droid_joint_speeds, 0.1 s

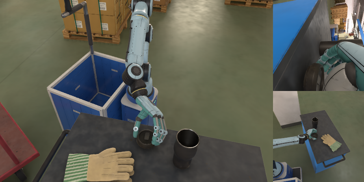R joints 70 -29 48 94 67 27 -139, 526 -544 29, 6 -73 -68, 100 3 5, 73, tips 18 11 148, 25 102 149, 4 100 149, -15 94 145, -33 97 130. Camera 703 -1016 745, -32 66 -68, 90 43 0

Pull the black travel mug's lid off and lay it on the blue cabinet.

[0.00, -0.01, 0.02, 0.00, 0.01, 0.00, -0.02, 0.50, 0.000, 0.000, 0.000, 0.000, 0.000, 0.000, 0.000, 0.000, 0.000, 0.000, 0.000, 0.000, 0.000, 0.000, 0.000]
